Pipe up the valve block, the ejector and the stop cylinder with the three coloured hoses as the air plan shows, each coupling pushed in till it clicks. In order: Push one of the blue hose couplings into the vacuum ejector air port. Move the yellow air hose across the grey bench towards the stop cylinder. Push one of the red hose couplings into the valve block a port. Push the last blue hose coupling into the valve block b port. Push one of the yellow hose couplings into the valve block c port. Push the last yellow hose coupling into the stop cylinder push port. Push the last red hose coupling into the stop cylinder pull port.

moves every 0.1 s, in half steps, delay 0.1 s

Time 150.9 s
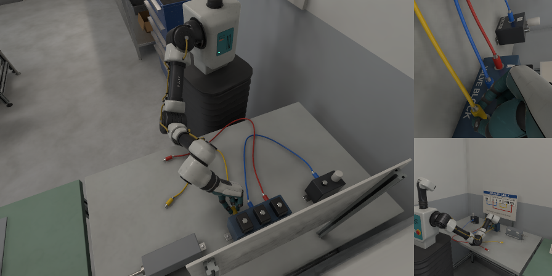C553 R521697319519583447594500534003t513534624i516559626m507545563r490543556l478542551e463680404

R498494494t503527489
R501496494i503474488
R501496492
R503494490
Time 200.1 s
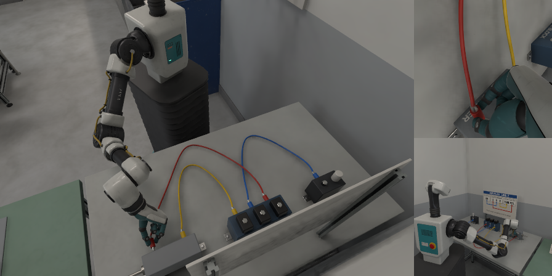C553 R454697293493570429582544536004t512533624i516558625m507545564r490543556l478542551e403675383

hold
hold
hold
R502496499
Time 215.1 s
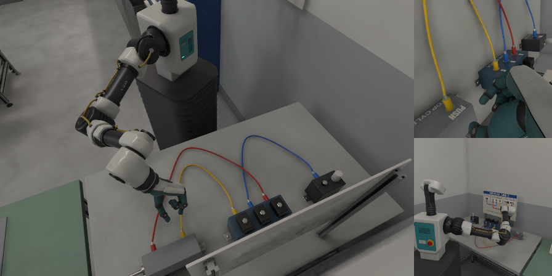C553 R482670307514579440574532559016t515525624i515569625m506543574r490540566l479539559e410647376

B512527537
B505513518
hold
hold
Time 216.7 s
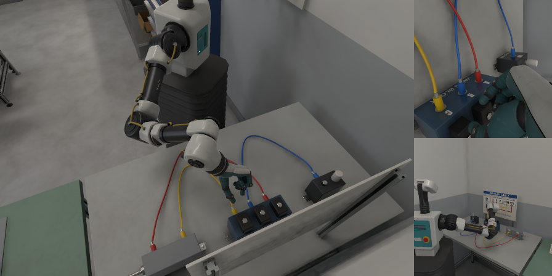C553 R525673321523579443571526565016t515525624i515569625m506543574r490540566l479539559e444658379

R594510549503512488500
R592512550503510488500
R593512552505510486500
R594510553505512486500
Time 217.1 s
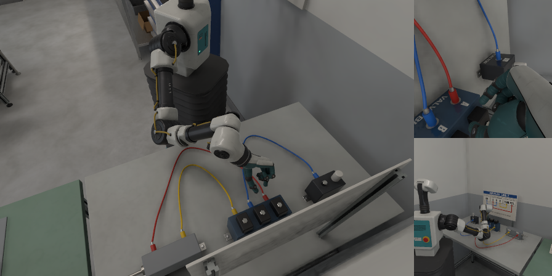C553 R544676331525578443578518560016t515525624i515569625m506543574r490540566l479539559e463672385

R593510555503512488500
R593510557503512488500
R591510559503512488500
R591508559503512488500
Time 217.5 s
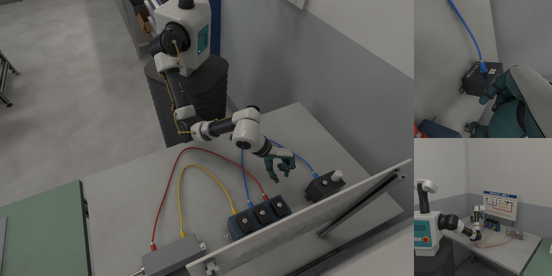C553 R563679342527578443584509553016t515525624i515569625m506543574r490540566l479539559e482681397

R589508560503512488500
R587508559503512488500
R577508557503512490500
R568506551503510490500
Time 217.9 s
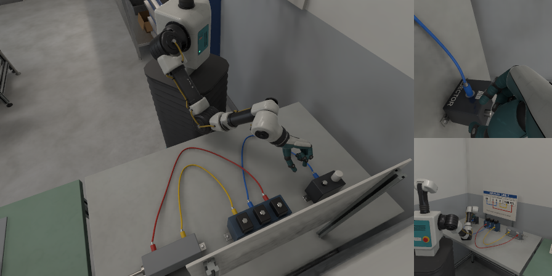C553 R582681353529577443589500546016t515525624i515569625m506543574r490540566l479539559e499684413

R550504542502508493500
R535502529501506494500
R517500515
hold
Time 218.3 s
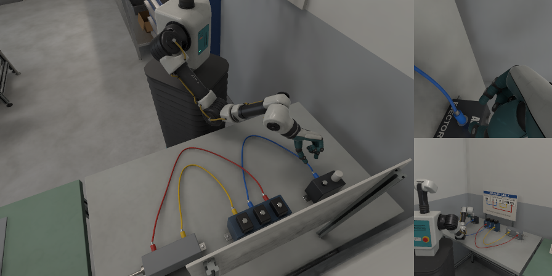C553 R593683361529577443591495540016t515525624i515569625m506543574r490540566l479539559e507684423

hold
hold
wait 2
R501496504
hold
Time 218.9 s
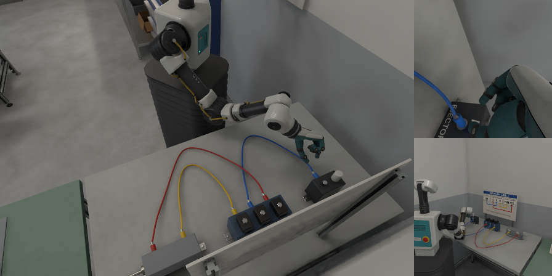C553 R594683362530576443591495540016t515525624i515569625m506543574r490540566l479539559e508684424

hold
hold
R516526478507500509500t500502500i500498500
R530552457512500516500t501510498i501489498m500500498r500500498l500500499
R527558454508500514500t500504499i500496499m500500501r499500500l500499500
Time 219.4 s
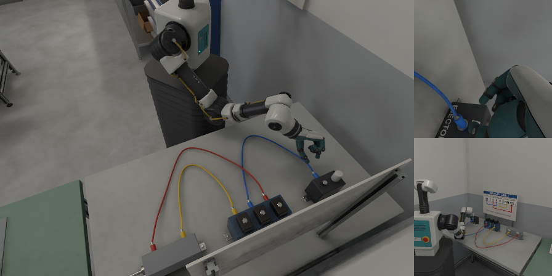C553 R595685361528578444591496540016t515525624i515569625m506543574r490540566l479539559e509682423

R516548465t501511497i502489497m500500498r500501498l500500498
R507530479t500498501i500501501m500500501r500500501l500500501
R504516489500500500500t500504499i500495499m500500499r500500499l500501499
R500506497t500503499i500496499m500500497r500500497l501500497
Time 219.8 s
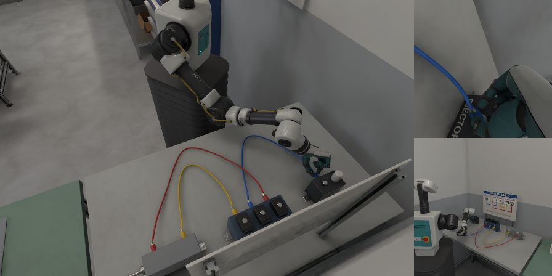C553 R599696353523582447592500540003t516534622i517559623m506543572r490540565l479539558e511677417

R500502500t500499500i499500500r500500497l501501497
Rt500499501m500500497r500500497
Rm500500497r500501498l500501498
hold
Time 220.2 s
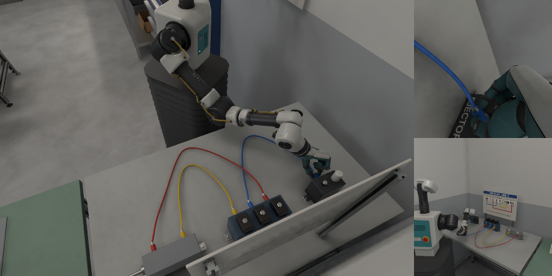C553 R600697352523582448592500540006t515532623i516561624m506543570r490540562l479540556e511676417

Rt500503500i500498500m500500499l500500499
Rt500507498i501494498r500501499
Rt501512497i502489497m500501498r500501498l500500499
Rt501512496i502488496m500500497r500501497l500501498
Rt501513496i502488496m500500497
Rt501513496i502487496m500501497r499501498l500501498
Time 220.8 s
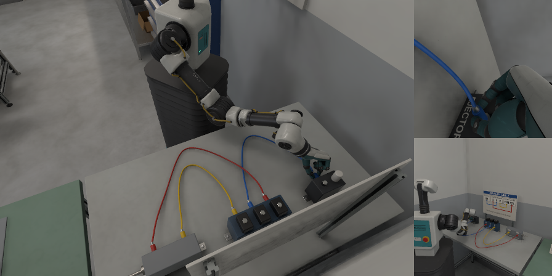C553 R600697352523582447592500540003t515533623i516559624m506544566r490542559l478541554e511677417

Rt501514496r499501498
Ri502486495
Rt502516495i503485494l500500499
Rt502517494i503484494
Ri503483494
R498498507t502518494
Ri502482493
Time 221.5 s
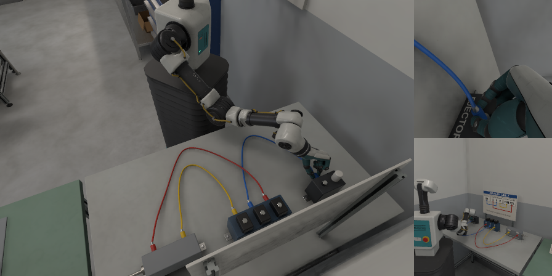C553 R600697352523582447592500540003t516534624i517559625m507545563r490543556l478542551e511676417

R497498510t503520493i503481492
R497496510t503522491i504478490
R497496510t504524490i504477489
Rt504525490i504475489
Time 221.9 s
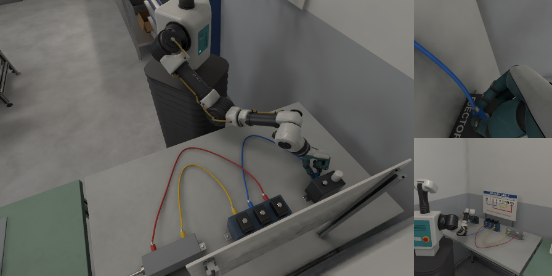C553 R599697352523582447592500540003t514534624i516559625m507545563r490543556l478542551e511677417

R497496510
hold
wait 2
R499496506
R501496502
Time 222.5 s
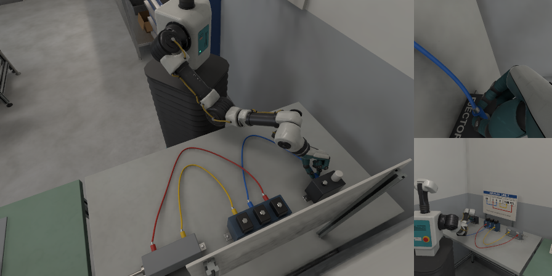C553 R599697352523582447592500540003t514534624i516559625m507545563r490543556l478542551e511677417

R503496498
R505496494
R505498491
R504498489
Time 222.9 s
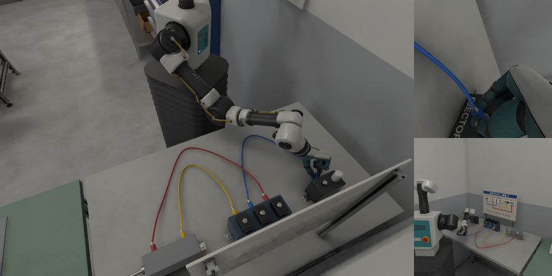C553 R600697352523582448592500540003t516534624i516558625m507545563r490543556l478542551e512676417

hold
hold
R502498496
R500498500
R498498501
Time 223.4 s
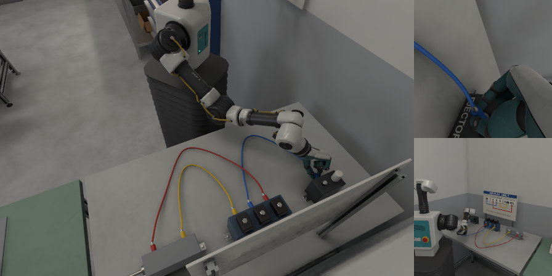C553 R600697352523582448592500540003t516534624i516558625m507545563r490543556l478542551e512675416

R500498503
hold
R498498501
hold
hold
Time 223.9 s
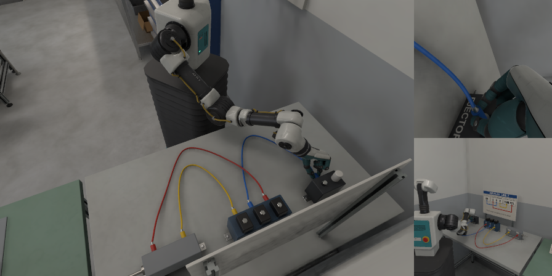C553 R600697352523582448592500540003t516534624i516558625m507545563r490543556l478542551e512676417

R500496503t502513496i502488496
Rt501500500i500499500
Rt500498500i500502500
R498492504t500496500i500504500
R494474512t500493500i500508500m500500502r500499502l500499501
R491452525t500493500i499508500m500501504r500500504l500500503
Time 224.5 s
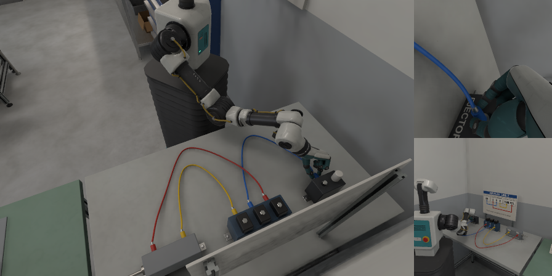C553 R599697352523582448592500540008t516530624i516562625m507545563r490543556l478542551e512676417

R485428542t499496500m500499507r500499504l500499504
R477416556m500499504r500498507l502497504
R471412568m500498505l501498505
R469418574m500499504
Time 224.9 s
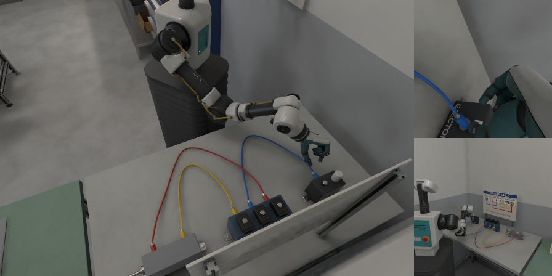C553 R596683361523582447592500540017t515525624i515569625m507544569r490541563l478539556e512678420

R469432574i500499500r500500502
R473446569m500500502l501500502
R477460556m500501502
R483472541
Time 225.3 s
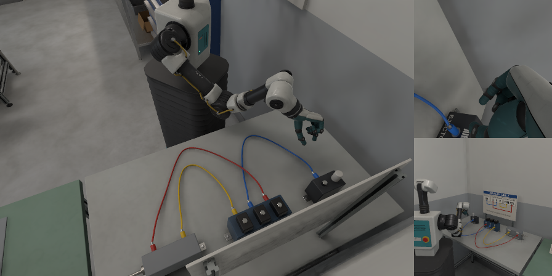C553 R590670375523582447592500540016t515525624i515569625m507543573r490540566l479539559e515680429

R490484523
hold
hold
hold
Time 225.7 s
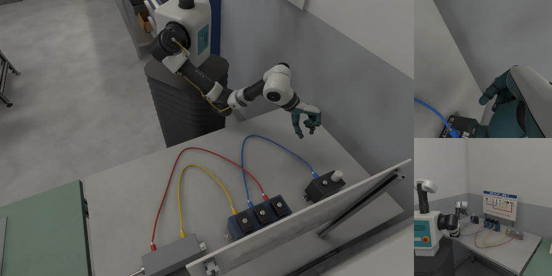C553 R588668378523582447592500540016t515525624i515568625m507544574r490540566l479539560e517680433

hold
hold
hold
hold
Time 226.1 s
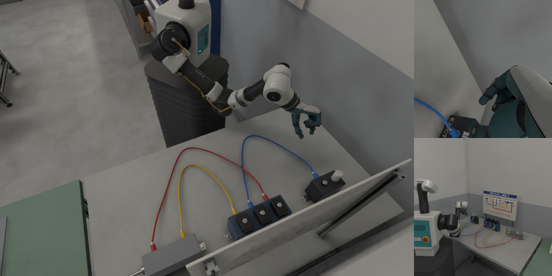C553 R588668378523582448592500540016t515525624i515568625m507544574r490540566l479539560e517679432

hold
hold
hold
hold
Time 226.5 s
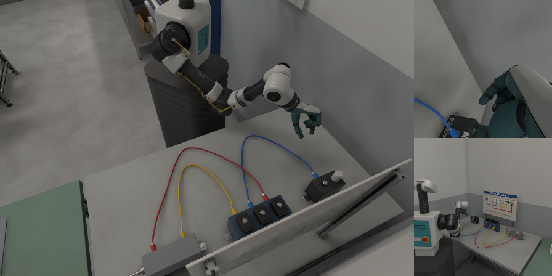C553 R588668378523582448592500540016t515525624i515568625m507544574r490540566l479539560e517679432

done
